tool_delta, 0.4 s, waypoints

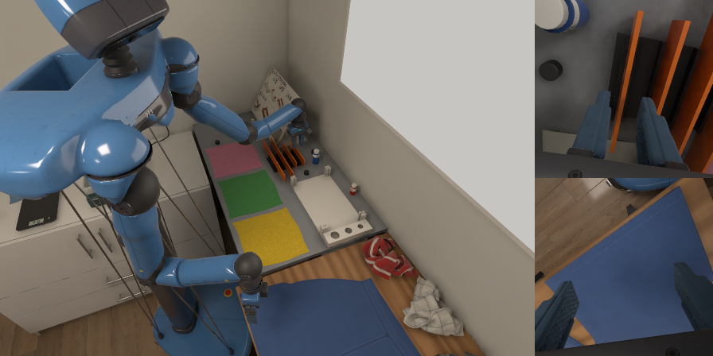R -80 1001 459, 0 100 0, 7 0 100, 94. L 113 1040 1302, 1 100 0, -94 0 -35, 28. Base. Camera 1133, -3 70 71, 100 4 0

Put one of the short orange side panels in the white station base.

R500500500 L500500553500500500500 B500500500
